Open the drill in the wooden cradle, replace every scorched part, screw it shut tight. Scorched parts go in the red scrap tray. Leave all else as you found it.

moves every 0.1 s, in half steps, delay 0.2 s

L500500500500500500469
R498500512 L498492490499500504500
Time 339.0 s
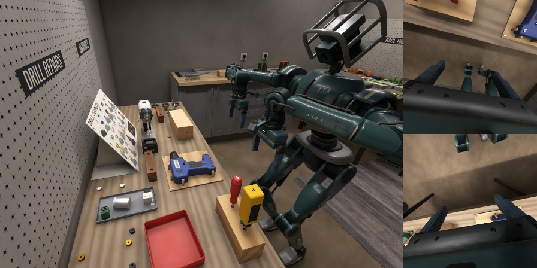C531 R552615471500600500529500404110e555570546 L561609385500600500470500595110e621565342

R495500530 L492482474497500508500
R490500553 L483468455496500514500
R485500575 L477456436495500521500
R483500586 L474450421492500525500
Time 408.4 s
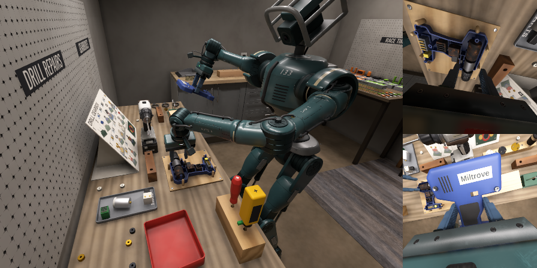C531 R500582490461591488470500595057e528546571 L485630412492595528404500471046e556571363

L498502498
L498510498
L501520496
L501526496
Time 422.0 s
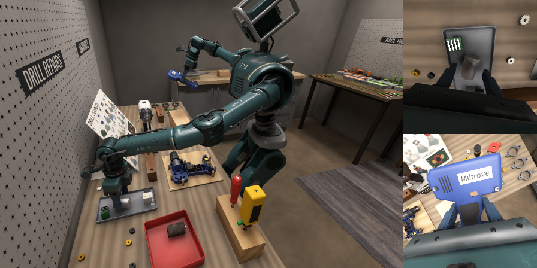C531 R480581539459591499499500600057e531546607 L439648371501600500498500600060e511576379

hold
hold
L500500500500500500460
L500500500500500500460
L500500500500500500460
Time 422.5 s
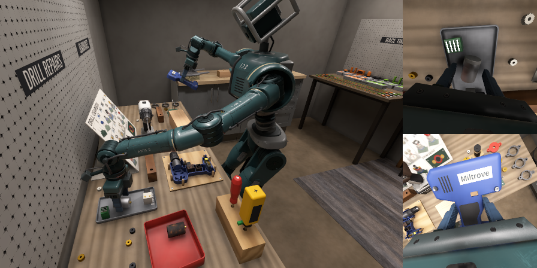C531 R480581539459591499499500600057e531546607 L439649371500600500498500600060e511576379

L500500500500500500460
L500500502500500500460
hold
hold
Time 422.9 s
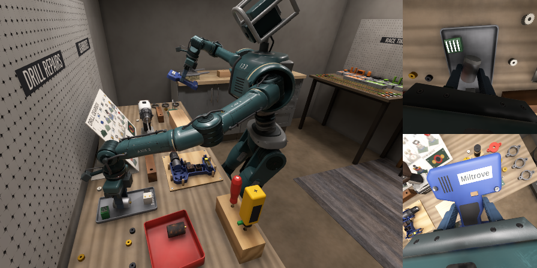C531 R480581539459591499499500600057e531546607 L439649371500600500498500600035e511576379

L500500500
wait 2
L500486500
L500470500
L500448500
L504432499500498500500e507462479
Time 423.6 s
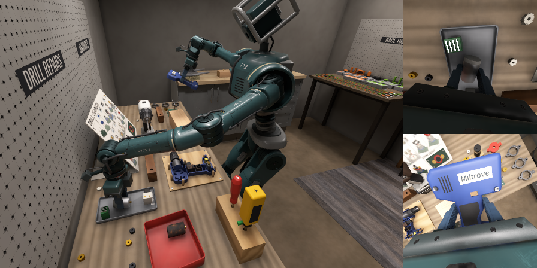C531 R480581539459591499499500600057e531546607 L439647371501600500498500600035e511575378

L512422498500490500500
L527422498500482500500
L547428497500466500500
L561438497500454498500
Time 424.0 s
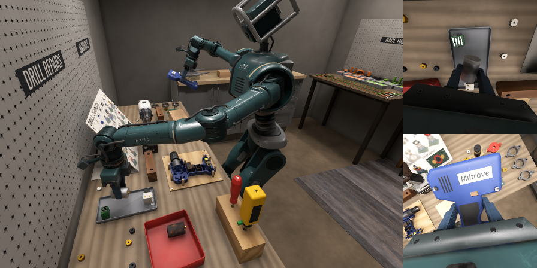C531 R480581539459591499499500600057e531546607 L441633371500600500493500600035e516567371

L563448498502452498500
L553458498502458498500
L539468498500470500500
L527478498500480500500
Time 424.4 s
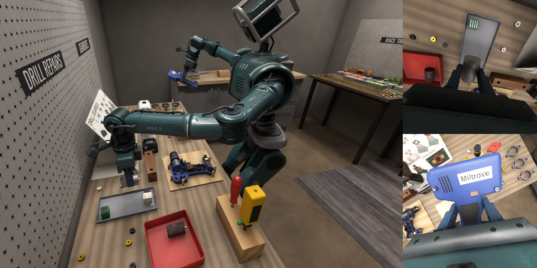C531 R480581539459591499499500600057e531546607 L453620370500600500462500592035e528563361

L514490498500488498500
L504496501
L500498500500500500500
hold
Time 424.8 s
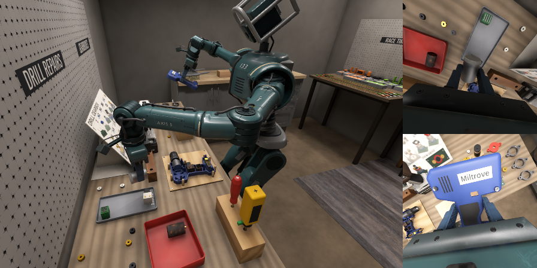C531 R480581539459591499499500600057e531546607 L458616370500600500450500587035e531562359

hold
L500500500 B501495500
B504487499
B507479499
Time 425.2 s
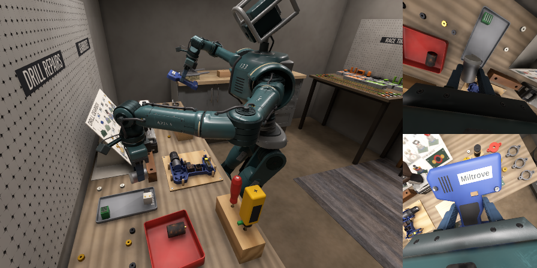C531 R480581539459591500499500600057e531546608 L458616370500600501450500587035e531562360

B508476499
B508477499
B506484499
hold
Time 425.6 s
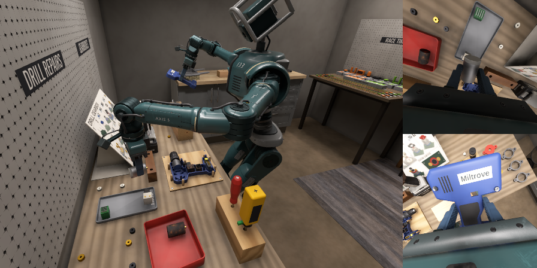C531 R477582548459591499500500600057e528546617 L454616380500600500450500587035e528562369

hold
hold
hold
hold
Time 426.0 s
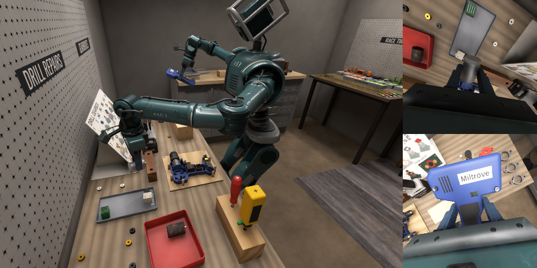C531 R476581551459591500500500600057e527546619 L453616382500600501450500587035e527562371

hold
hold
L512502498500492500500
L527504498500484498500
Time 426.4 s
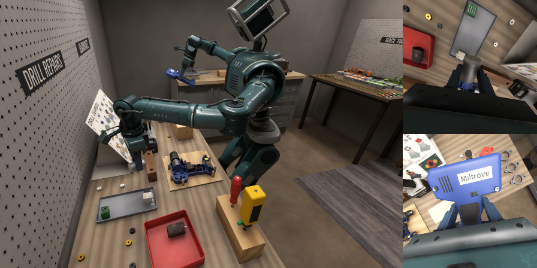C531 R476581551459591500500500600057e527546619 L453616382500600501450500587035e527562371

L543510496502474498500
L553514498502464498500
L564518504503454496500
L571520511505446497500
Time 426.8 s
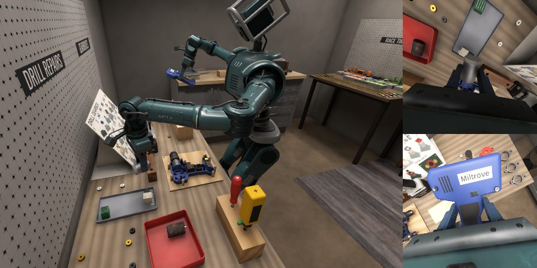C531 R476581551459591500500500600057e527546619 L460618382501600501438500578035e534562367

L570522521505440497500
L564524532505436497500
L556526547507434497500
L548526556507434497500
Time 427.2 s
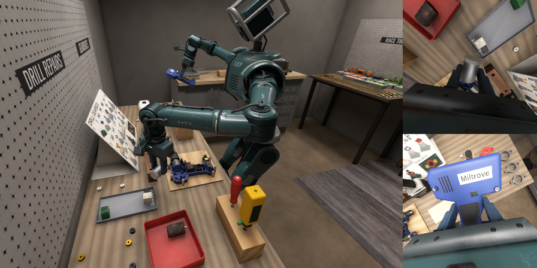C531 R476581551459591500500500600057e528546619 L474623385502600504411500546035e547562363

L537524564507436497500
L526522569506442499500
L515518563504450499500
L510514556504460499500
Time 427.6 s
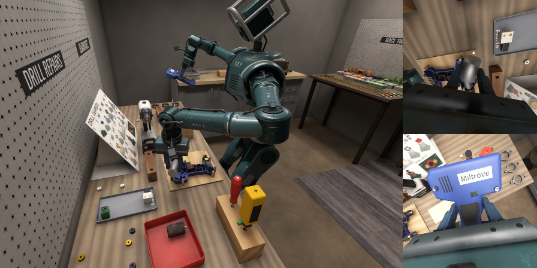C531 R476581551459591500500500600057e527546619 L484629398500600509400500500035e551562362

L504510543502472500500
L501506531502480500500
L500502516
hold
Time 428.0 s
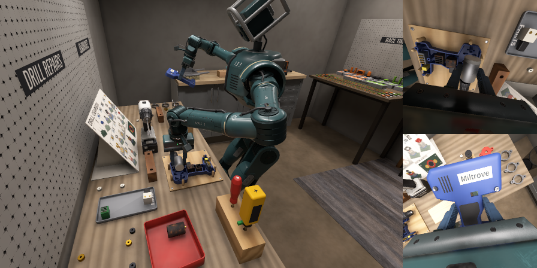C531 R476581551459591500500500600057e527546619 L485632409497599510404500474035e548564363

L500498500500500500500
hold
L500502500
L500514500
L500528500500498500500
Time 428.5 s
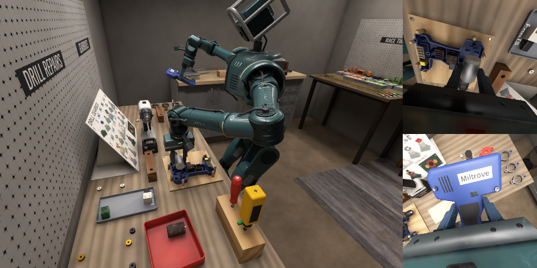C531 R476581551459591500500500600057e527546619 L485632410497599511404500471035e548564363

L498536500
L498538500e490502502
L500534500
L500524500
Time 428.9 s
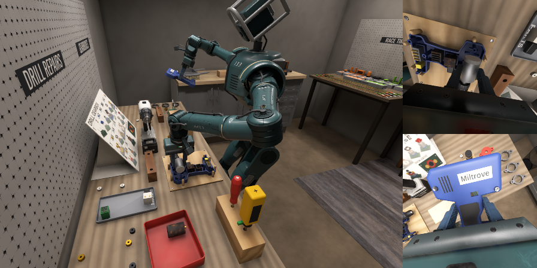C531 R476581551459591500500500600057e527546619 L485639410497599511405500470035e546565363

L502518500
L500514500
L500508498
L501502496
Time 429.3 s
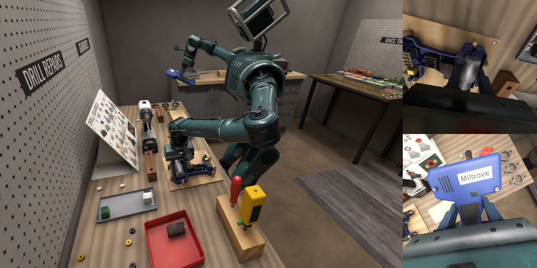C531 R476581551459591500500500600057e527546619 L485644410497599511405500470035e545566364

L501498496
L501498496
hold
hold
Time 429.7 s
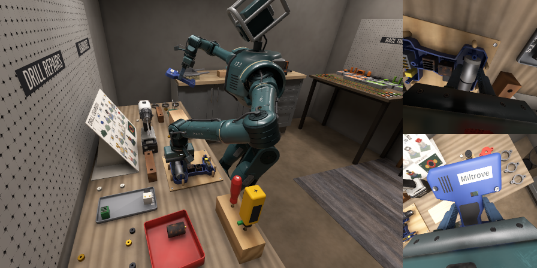C531 R476581551459591500500500600057e527546619 L485645410497599511405500470035e545566363

L500500500496500499500
L500502500494500499500
L500504502492500497500
L502504502494500497500
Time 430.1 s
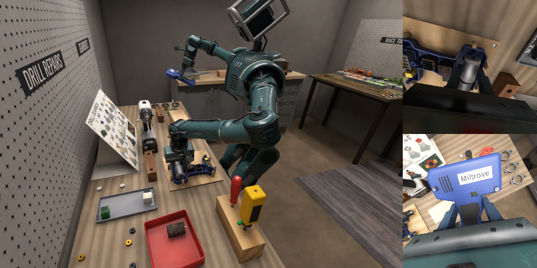C531 R476581551459591500500500600057e527546619 L485645409497600509405500470035e545566364

L500502500496500499500
hold
hold
L500500502498500500500
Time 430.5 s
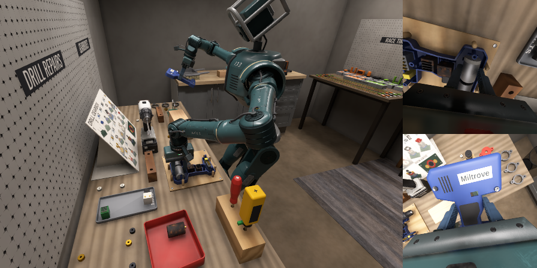C531 R476581551459591500500500600057e527546619 L485646410498600505405500470035e543567364

L500502502494500497500
L500504502494502497500
L500504502494500499500
L500502502496500499500
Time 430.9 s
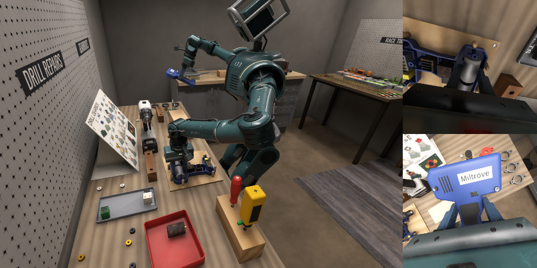C531 R476581551459591500500500600057e527546619 L485646410499600503405500470035e541568365

L500504502500500500511
hold
hold
hold
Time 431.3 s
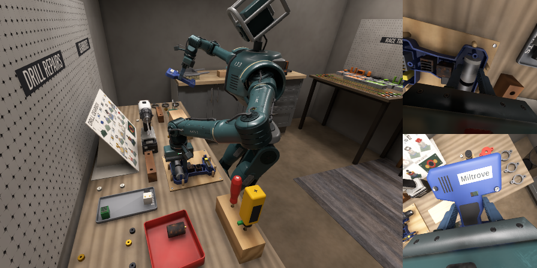C531 R477581551459591500500500600057e527546619 L485647410499600500405499470042e541568365

hold
hold
L498486500500502498500
L498464500
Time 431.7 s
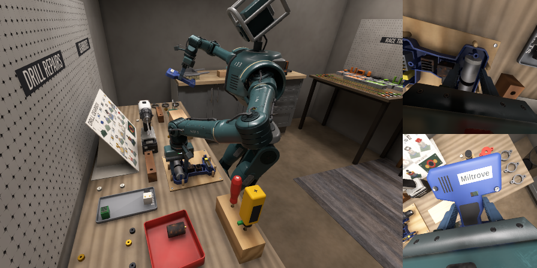C531 R477581551459591500500500600057e527546619 L485647410499600500405499470046e541568365

L500438500
L504424499500504500522
L518434489500518500500
L533458481500536500500
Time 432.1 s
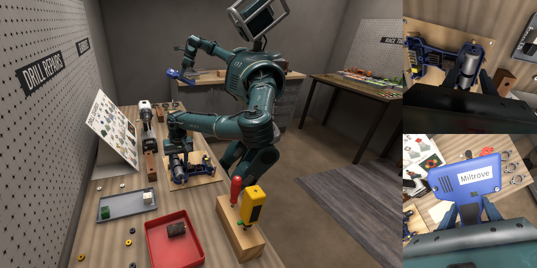C531 R476581551459591500500500600057e527546619 L485635410500600501404500472050e543565364

L542478478500550500500
L541490480500560500500
L538498488498564500500
L535502495498566500500
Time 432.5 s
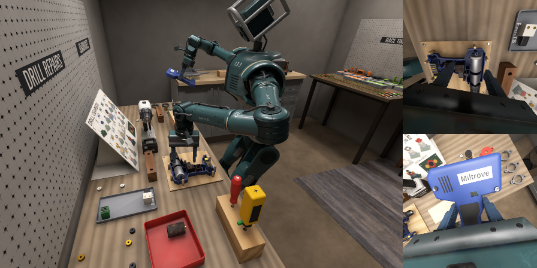C531 R476581551459591500500500600057e527546619 L493628406500600501400500506068e553561362

L528502502500566500500
L519504511500566500500
L511506520500566500500
L506506529500566500500
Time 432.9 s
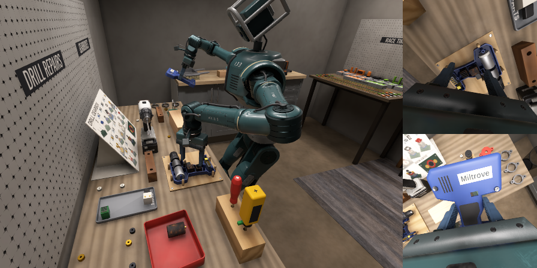C531 R476581551459591500500500600057e527546619 L499629406500600500415500553068e557560361

L499506536498562500500
L494506540498556500500
L490506537500548500500e461504506
L489504535500540500500e465506507
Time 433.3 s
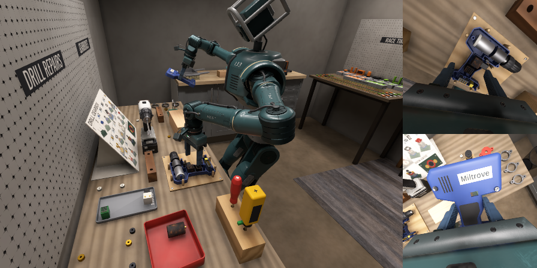C531 R476581551459591500500500600057e527546619 L500630413500600499444501583068e554562361

L490502527500528502500e471506508
L493504519500518500500
L497502510500510500500
hold
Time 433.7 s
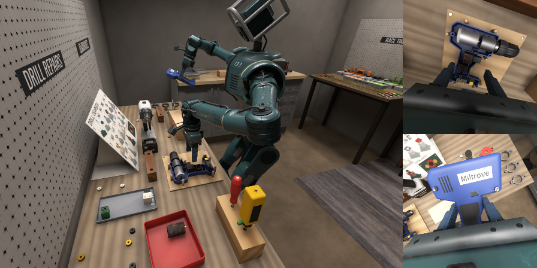C531 R476582551459591500500500600057e527546619 L497631420500600499469501595068e545564363

hold
hold
L498514500502498500500
L496530499
L498542500
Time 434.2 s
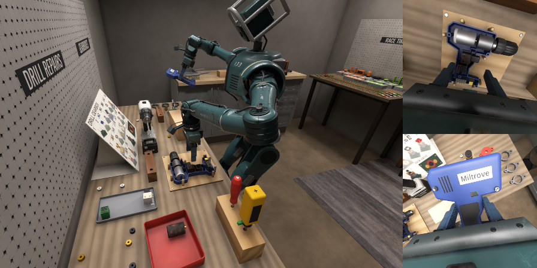C531 R476581551459591500500500600057e527546619 L497631420500600500471500596068e544564364

L500544502
L500542502
L500536500
L500528500
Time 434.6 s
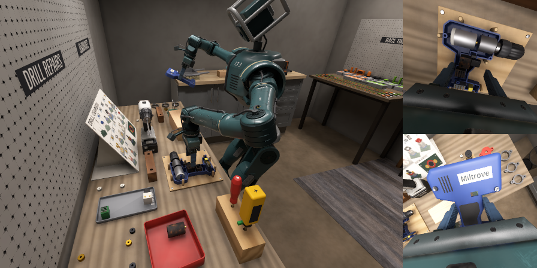C531 R476581551459591500500500600057e527546619 L497640420500600500470500596068e543567364

L500522500
L500512500
hold
hold
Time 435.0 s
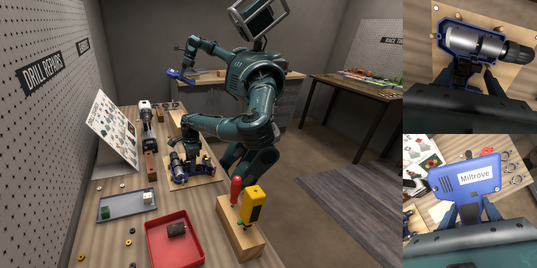C531 R476581551459591500500500600057e527546619 L497646420500600500470500596068e542568365

L500500500500500500460
L500500500500500500460
L500500500500500500460
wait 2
L500500500500500500460
L500500500500500500460
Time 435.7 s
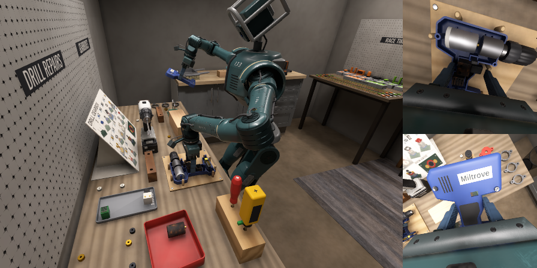C531 R476581551459591500500500600057e527546619 L497646420500600500470500596060e542568365

L500500500500500500490
L500500500500500500490
L500500500500500500490
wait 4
L500488500
L500472500
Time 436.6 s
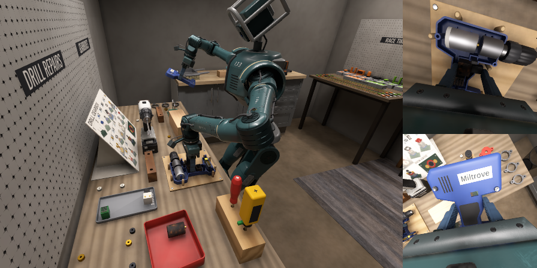C531 R476581551459591500500500600057e527546619 L497646420500600500470500596054e542568365

L500456500
L500444498
L498428488500498500500
L494420473500496500500
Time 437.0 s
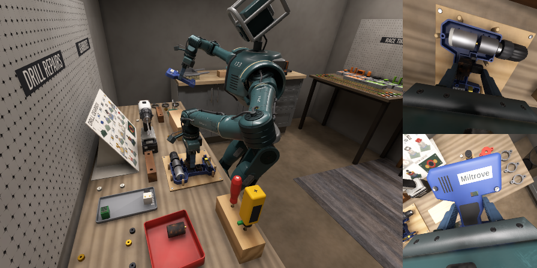C531 R476581551459591500500500600057e527546619 L497638420500600500470500595054e544566364

L486438443500494500500
L479464414500490498500
L475482399500488500500
L475490397500488500500
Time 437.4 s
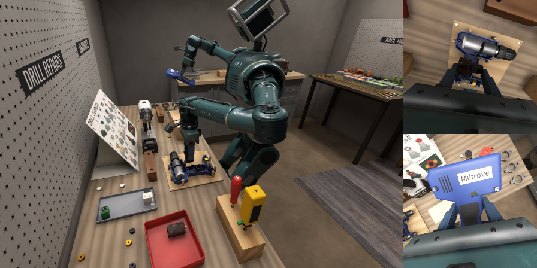C531 R476581551459591500500500600057e527546619 L494624408500600501465499594054e552561362

L475494397500486500500
L475496397498486500500
L475498397498488500500
L475500397500488500500
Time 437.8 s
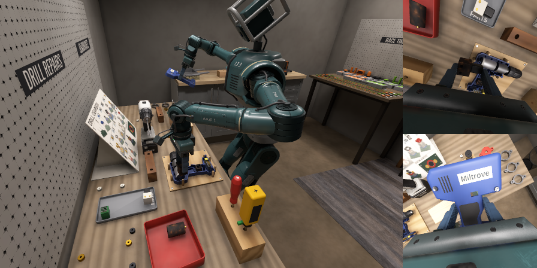C531 R476581551459591500500500600057e528546619 L489623386500600501456499590054e559559361

L475502397500488502500
L473506397498488502500
L473510399498486500500
L473516401498486500500
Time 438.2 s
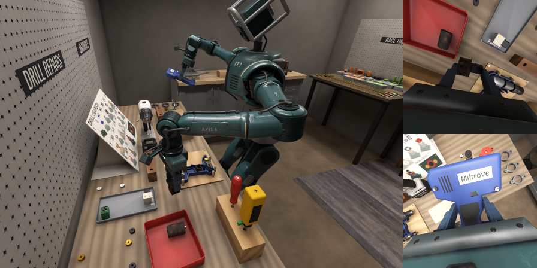C531 R476581551459591500500500600057e528546619 L484623363500600501448499586054e558560361

L476524405498488500500
L478532416500490502500e459508506
L483538439500492502500e465504507
L489534464
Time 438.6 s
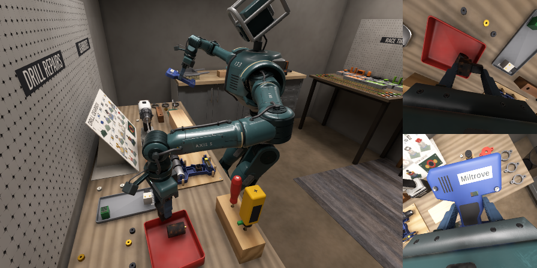C531 R476581551459591500500500600057e528546619 L479628343500600501441499580054e550562362

L494522485
L498508498498500500500
hold
hold
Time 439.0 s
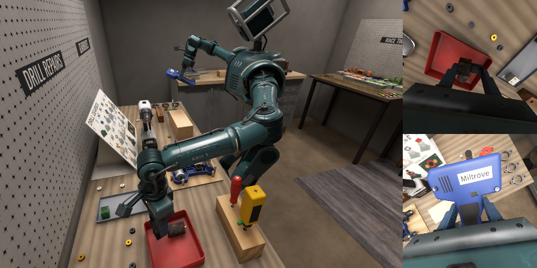C531 R476581551459591500500500600057e528546619 L478633338500600500439500579054e547563363

hold
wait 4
L500516500
L500532498
L500546498500502500500
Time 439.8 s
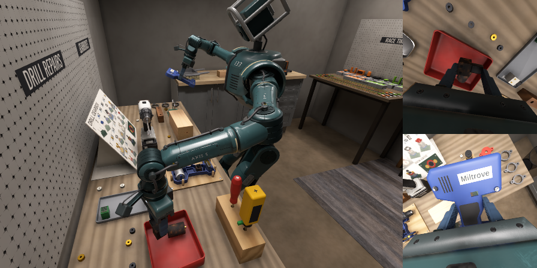C531 R476581551459591500500500600057e528546619 L478634338500600500439500579054e546563363

L500550500
L500546500
L500536502
L500526500
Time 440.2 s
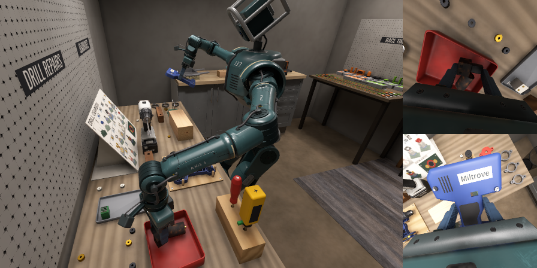C531 R476581551459591500500500600057e528546619 L478644338500600500440500580054e544566364

L500518500
L500510500
L500504500502500500510
L500504500502500500507
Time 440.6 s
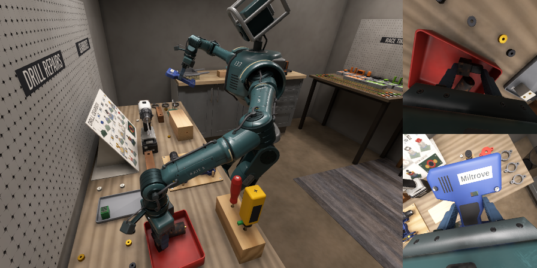C531 R476581551459591500500500600057e528546619 L478648338500600500440500580054e543567364

hold
hold
hold
hold
L500480500
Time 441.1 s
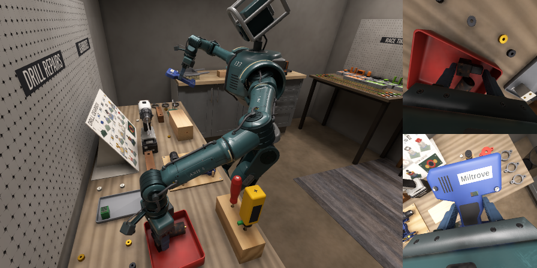C531 R476581551459591500500500600057e528546619 L478648338500600501440499580061e543567364

L500454500500500500507
L500426500
L497414508500502498500
L484432540503510492500
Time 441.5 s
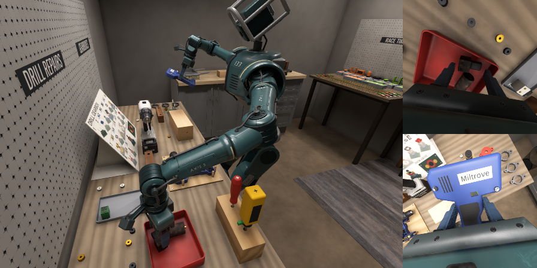C531 R476581551459591500500500600057e528546619 L478639338500600501440499580068e545565363

L468464574508520487500
L459490593511526483500
L459504599509526483500e434508524
L459514597509526483500e433504530
